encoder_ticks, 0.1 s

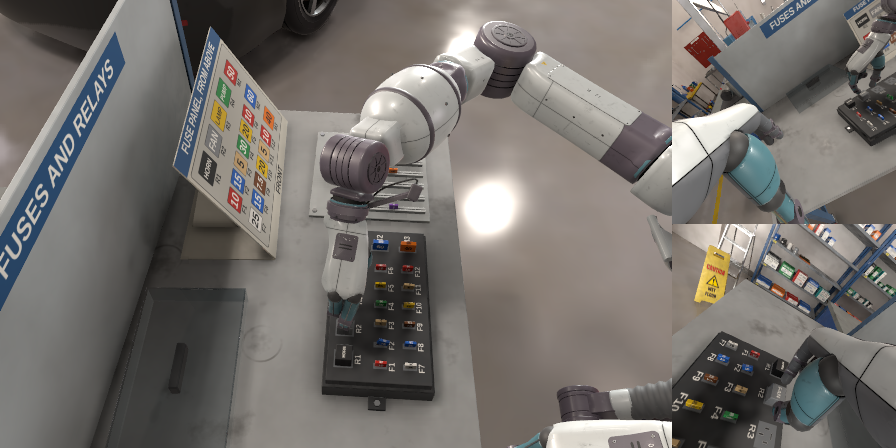R joints 135 47 -91 102 115 -59 -28, 727 -70 93, 1 3 -100, 18 98 4, 16, tips 20 33 153, 23 84 154, 9 55 79. L joints 152 70 -67 136 -84 101 -114, 501 248 288, 0 0 -100, -100 0 0, 119, tips 22 14 152, 30 -130 154, 6 -130 154. Torso joints 278. Camera 740 411 905, 1 -63 -77, -100 -4 1
3588,2584,1015,3213,3353,1376,1725,16,20,33,153,23,84,154,9,55,79,3772,2842,1283,3594,1089,3198,750,119,22,14,152,30,-130,154,6,-130,154,278

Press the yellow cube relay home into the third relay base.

3598,2618,1015,3223,3339,1375,1759,22,21,28,153,22,88,154,9,53,88,3771,2841,1282,3595,1088,3197,751,119,22,14,152,30,-130,154,6,-130,154,279
